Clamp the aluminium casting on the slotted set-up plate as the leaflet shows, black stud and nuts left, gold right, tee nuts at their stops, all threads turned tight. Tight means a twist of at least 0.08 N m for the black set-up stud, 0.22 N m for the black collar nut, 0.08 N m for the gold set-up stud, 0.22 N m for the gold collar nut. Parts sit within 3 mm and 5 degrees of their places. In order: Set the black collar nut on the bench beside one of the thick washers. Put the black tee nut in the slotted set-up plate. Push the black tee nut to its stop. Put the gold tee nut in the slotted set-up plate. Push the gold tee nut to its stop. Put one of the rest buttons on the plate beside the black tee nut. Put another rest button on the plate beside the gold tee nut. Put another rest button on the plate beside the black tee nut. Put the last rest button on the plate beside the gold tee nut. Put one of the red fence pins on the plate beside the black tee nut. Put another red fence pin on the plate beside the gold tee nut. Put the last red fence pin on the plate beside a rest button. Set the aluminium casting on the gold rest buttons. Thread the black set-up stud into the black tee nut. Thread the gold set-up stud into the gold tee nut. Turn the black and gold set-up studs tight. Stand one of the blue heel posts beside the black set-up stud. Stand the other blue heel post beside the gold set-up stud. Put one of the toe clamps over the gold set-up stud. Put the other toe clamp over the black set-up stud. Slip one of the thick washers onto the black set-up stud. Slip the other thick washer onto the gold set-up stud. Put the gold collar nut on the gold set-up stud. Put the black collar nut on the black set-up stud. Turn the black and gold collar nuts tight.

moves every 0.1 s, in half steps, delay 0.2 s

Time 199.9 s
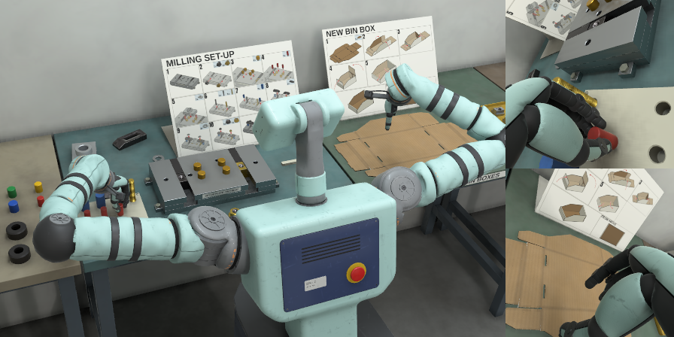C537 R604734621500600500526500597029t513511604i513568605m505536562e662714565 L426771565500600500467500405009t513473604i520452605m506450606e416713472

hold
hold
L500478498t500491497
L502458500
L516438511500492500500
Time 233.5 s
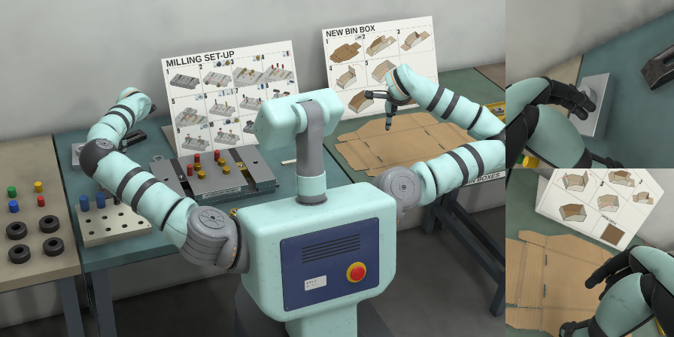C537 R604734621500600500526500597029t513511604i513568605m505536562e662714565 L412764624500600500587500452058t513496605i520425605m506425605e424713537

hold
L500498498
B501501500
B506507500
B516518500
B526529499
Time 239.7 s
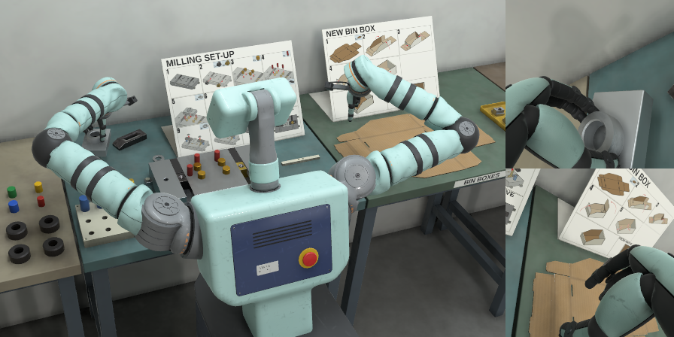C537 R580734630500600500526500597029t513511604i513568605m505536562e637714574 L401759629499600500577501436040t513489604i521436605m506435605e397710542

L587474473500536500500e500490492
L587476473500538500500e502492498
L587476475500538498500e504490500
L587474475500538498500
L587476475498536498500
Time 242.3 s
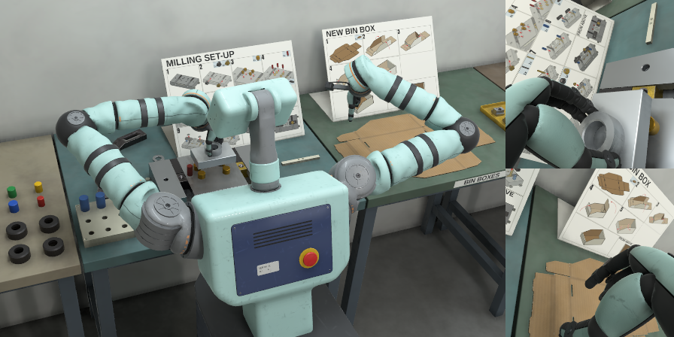C537 R580734630500600500526500597029t513511604i513568605m505536562e637714574 L484751607500600500464500407040t514489604i520436606m505436605e408705554

L496492496
hold
L498494496
hold
hold
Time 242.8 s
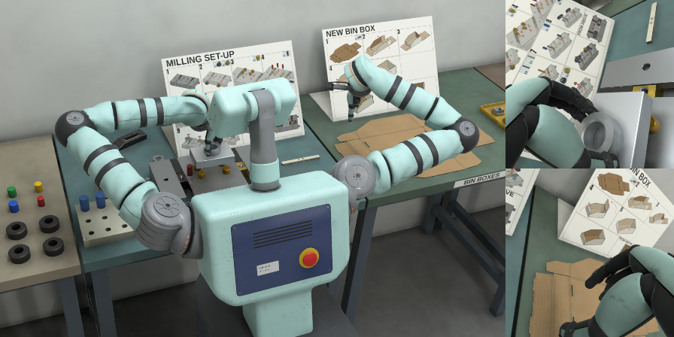C537 R580734630500600500526500597029t513511604i513568605m505536562e637714574 L484751607500600500464500407040t512489604i519436606m505435605e407705553

L500502496500500498500
L502510496502498494500
L502516496
L500518496
L498514498
L494508498t503469492i499516496
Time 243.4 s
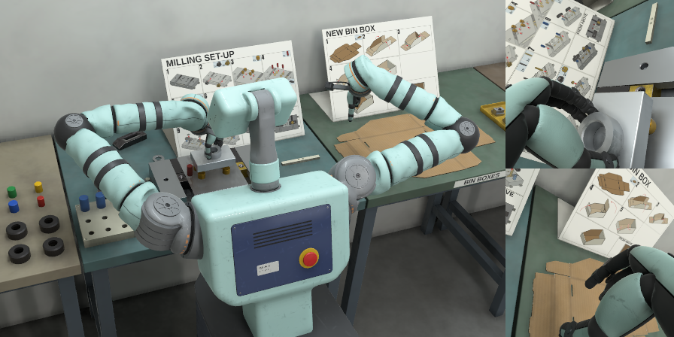C537 R580734630500600500526500597029t513511604i513568605m505536562e637714574 L484754607503600500465501406040t512489604i519436606m505435605e407708554

L494502498
L496500498
hold
hold
hold
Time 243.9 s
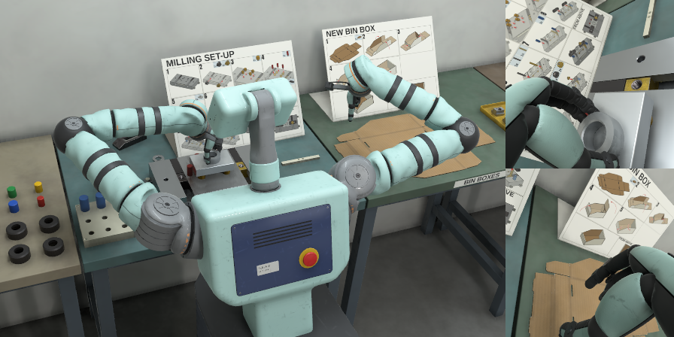C537 R580734630500600500526500597029t513511604i513568605m505536562e637714574 L484758607503600500465501406040t512489604i520437605m506436605e406710554

L500500496t502484498i499508499m500508498
Lt500499500i500500501m500501500
Lt500501500i500499500m500499500
Lt500501500i500499500m500498500
Lt500501500i500498500m500498500
Lt500502500i500497500m500498500
L498496498t501507500i500492500m500493500
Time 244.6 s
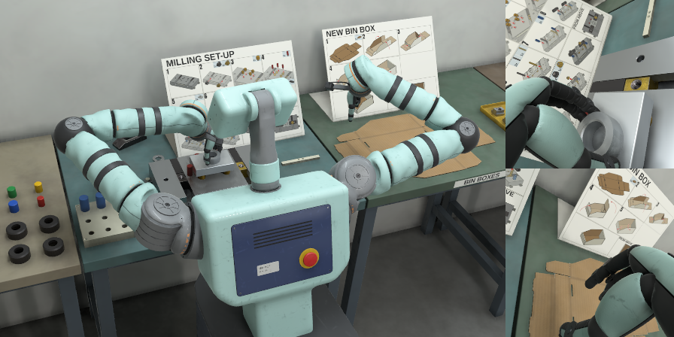C537 R580734630500600500526500597029t513511604i513568605m505536562e637714574 L484758607503600500465501406044t512491604i521435606m506434605e406710554

Lt501505500m500494500
Lt501502500
hold
L500486498t500498500
L500468498
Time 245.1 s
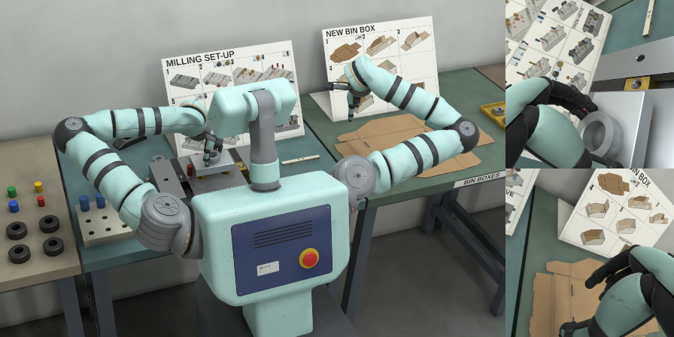C537 R580734630500600500526500597029t513511604i513568605m505536562e637714574 L484758607503600500465501406056t512496605i521427606m506427605e406710554

L490446492500498500500t500494500i499503500m500506500
L473428483500494500500t500489500i499509500m500511500
L449434472500488500500t500488500i500510500m500512500
L422464461500480502500t500490500i500510500m500505500
L406492454498476502500t500497500m500505500
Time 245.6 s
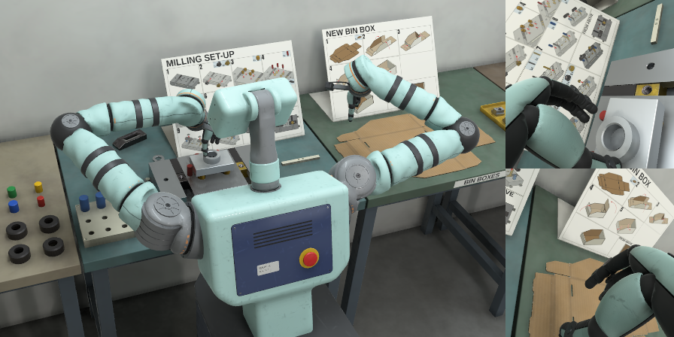C537 R580734630500600500526500597029t513511604i513568605m505536562e637714574 L481748606503600500467501406047t513491605i520430606m506432605e405704550

L400506452498476500500t500497500i500504500
L400512452498476502500t500495499i500505499m500505499
L402514450498474502500t500499500i500501500m500501500
L402514450498474502500t500499500
L402512450498476504500t500501500i500499500
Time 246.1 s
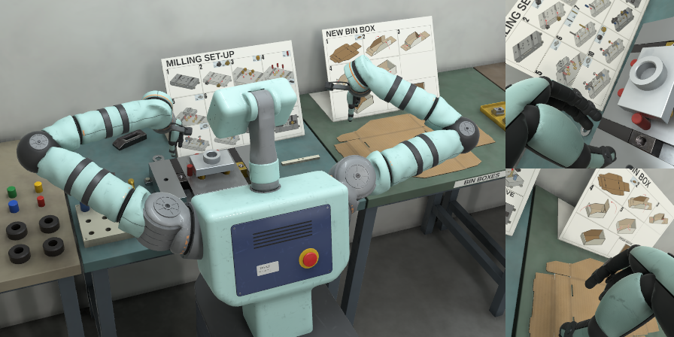C537 R580734630500600500526500597029t513511604i513568605m505536562e637714574 L457745594502600501487501401027t513481604i520441606m506441605e393704526

L402512452498476504500
L402514452500474502500
L416512459500478502500
L443506470498486502500
L467502483498492502500
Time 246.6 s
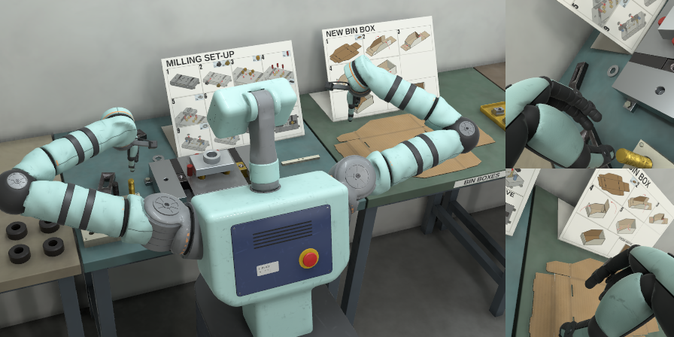C537 R580734630500600500526500597029t513511604i513568605m505536562e637714574 L430749581501600501511501401026t513480604i520441605m506441605e389708496

L484500493
L494498496500498500500
L500498496500498500500
hold
hold
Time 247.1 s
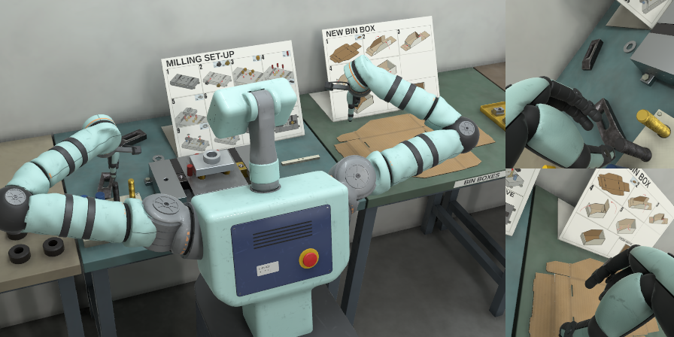C537 R580734630500600500526500597029t513511604i513568605m505536562e637713574 L421751577500600500518500402027t513481604i520441605m506441605e391709487

hold
hold
hold
L502498500
hold
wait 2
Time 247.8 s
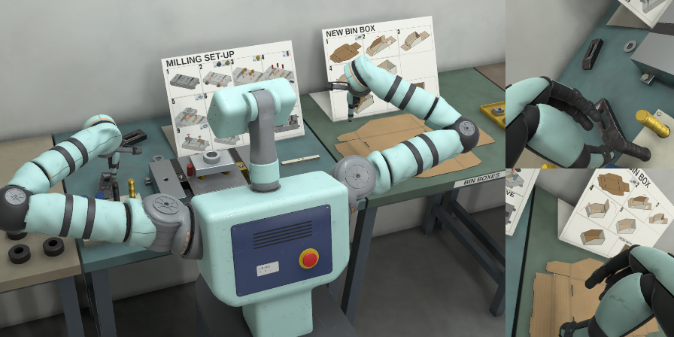C537 R580734630500600500526500597029t513511604i513568605m505536562e637713574 L422751577500600500519500402027t513481604i520441605m506441605e391709487

L500508498
L500522496
L500532496
L500536496
L500534498
L502526498
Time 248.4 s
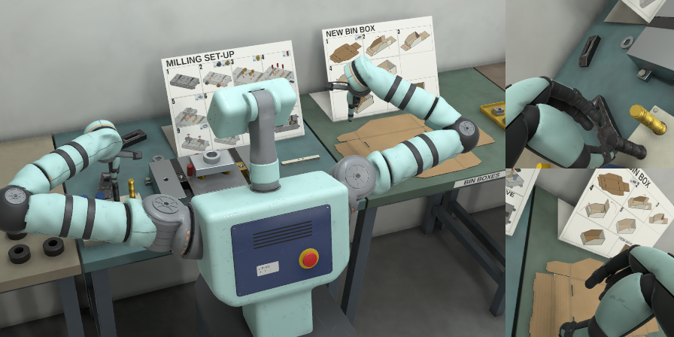C537 R580734630500600500526500597029t513511604i513568605m505536562e637713574 L422755577500600500519500402027t513481604i520441605m506441605e391709487

L502512498
hold
hold
Lt500498500i500503500m500503500
Lt500495500i500506500m500505500
L500498498m500505500
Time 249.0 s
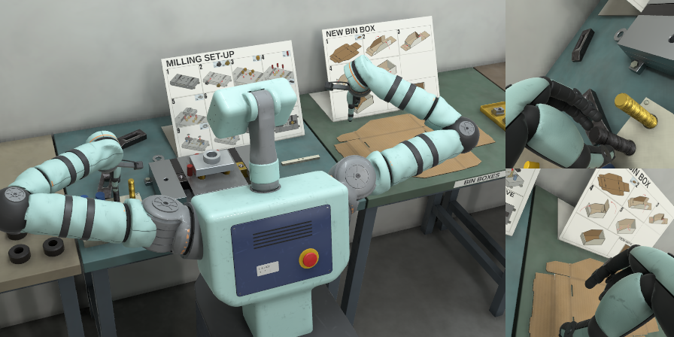C537 R580734630500600500526500597029t513511604i513568605m505536562e637713574 L422762577500600500519500402026t513481604i520441605m506441605e391710488

Lt500496500i500506500m500506500
Lt500497500i500506500m500506500
Lt500497500i500506500m500506500
Lt500496501i500506500m500506500
Lt500501500i500506499
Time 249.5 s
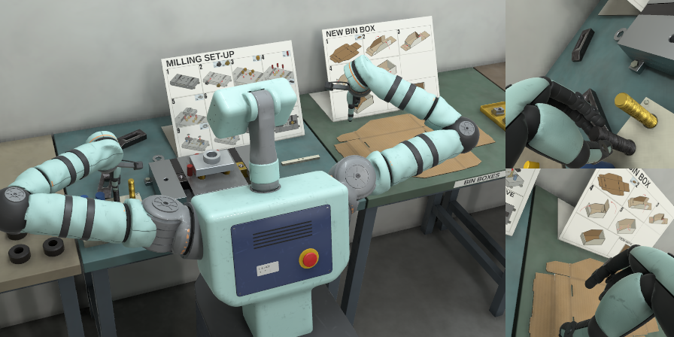C537 R580734630500600500526500597029t513511604i513568605m505536562e637713574 L422762577500600500519500402012t513475604i520450606m506450606e391710488

Lt500497499i499502499m500502499
Lt501491497i499503498m499503497
Lt501485495i499504498m499505497
Lt501485495i499506498m499506497
hold
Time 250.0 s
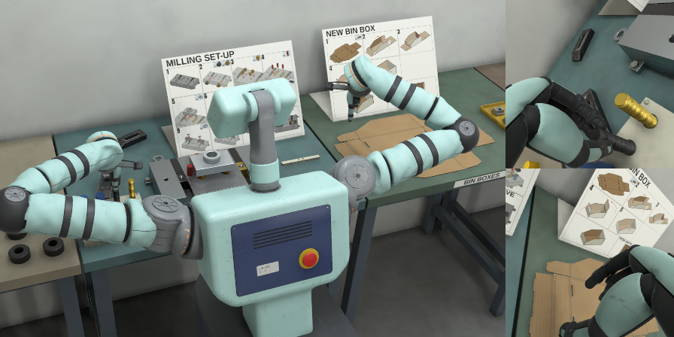C537 R580734630500600500526500597029t513511604i513568605m505536562e637713574 L422762577500600500519500402008t513474604i520453605m505452605e391710488

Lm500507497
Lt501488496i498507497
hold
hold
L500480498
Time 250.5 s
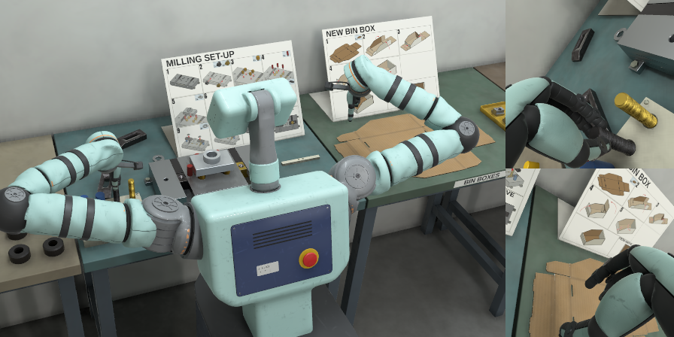C537 R580734630500600500526500597029t513511604i513568605m505536562e637713574 L422762577500600500519500402007t513473604i521454605m505452605e391710488

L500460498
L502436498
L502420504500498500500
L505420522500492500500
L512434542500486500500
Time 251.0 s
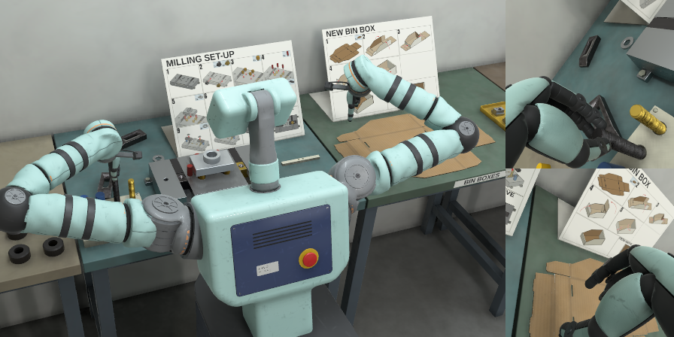C537 R580734630500600500526500597029t513511604i513568605m505536562e637713574 L422752577500600500519500402007t513473604i520453605m506453605e391709487

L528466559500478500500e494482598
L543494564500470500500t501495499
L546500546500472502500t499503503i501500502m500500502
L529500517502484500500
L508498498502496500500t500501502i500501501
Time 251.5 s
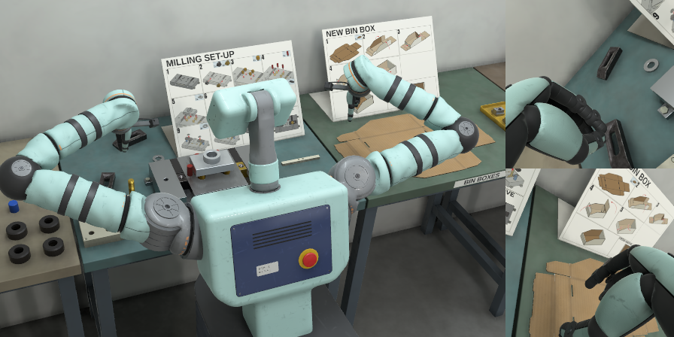C537 R580734630500600500526500597029t513511604i513568605m505536562e637714574 L428742590500600499538499407000t513465602i519457604m505458603e390705507

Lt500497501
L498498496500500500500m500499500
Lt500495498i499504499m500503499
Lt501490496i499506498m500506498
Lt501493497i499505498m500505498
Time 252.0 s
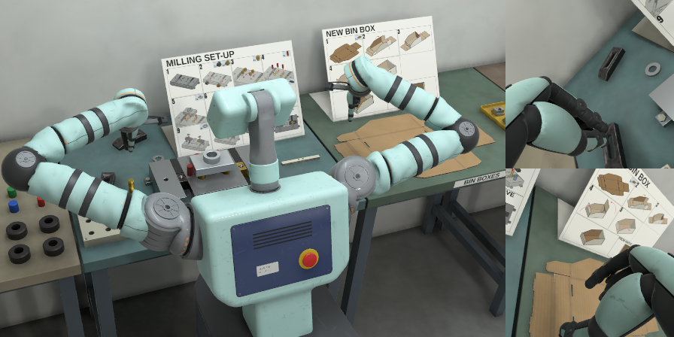C537 R580734630500600500526500597029t513511604i513568605m505536562e637714574 L430742591500600500541500409000t513466605i520457606m505457605e391704513

Lt500497499i499502499m500502499
L494502488500504500500
L487508474500510500500
L474518455500520500500t500499499i500499500m500499500
L464526437500528500500t500507500i501492501m500491501
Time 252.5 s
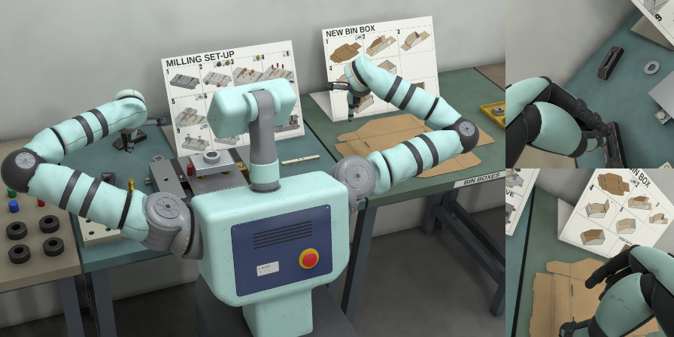C537 R580734630500600500526500597029t513511604i513568605m505536562e637714574 L430743590500600500539500408000t513465604i520458605m506459605e390704512

L466522441502526500500t500513501i502486501m501485501
L476516459500518500500t500514501i500486501m499484500
L487508476498510500500t500510500i499489499
L494504490i499494499
L498500496500502498500
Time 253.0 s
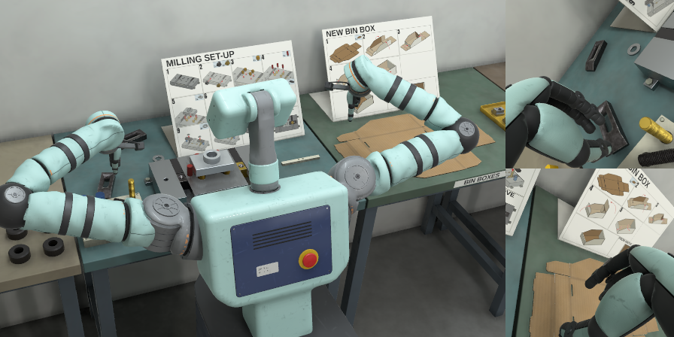C537 R580734630500600500526500597029t513511604i513568605m505536562e637714574 L422749577500600500520500402020t513477605i521445606m506444605e390709490

hold
L502496496500500500500
L502496498
hold
Lt500502501i500498501m500502499
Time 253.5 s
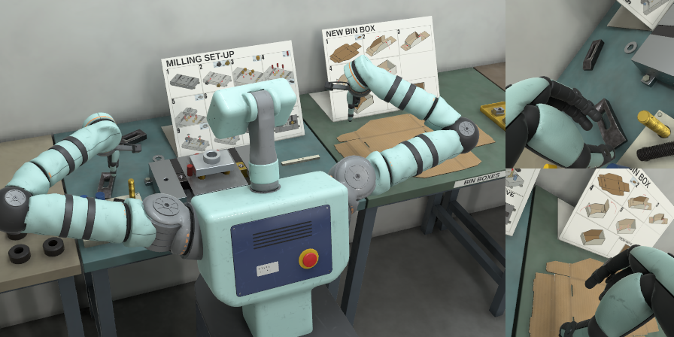C537 R580734630500600500526500597029t513511604i513568605m505536562e637714574 L422749576500600500519500402027t513480604i520441605m505440605e391709487

Lt500509502i499489502m500511493
Lt500520501i497479501m499520479
Lt500525498i495476498m500518468
Lt500522497i495481497m500512469
Lm500504480
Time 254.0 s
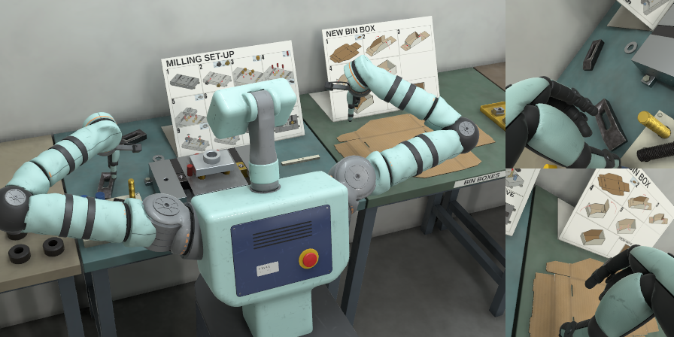C537 R580734630500600500526500597029t513511604i513568605m505536562e637714574 L422749577500600500519500402039t513493606i518425607m505457591e391709487

Li497496499m501501490
hold
Li499500500m501500497
hold
R500498498 L500498498m500500499
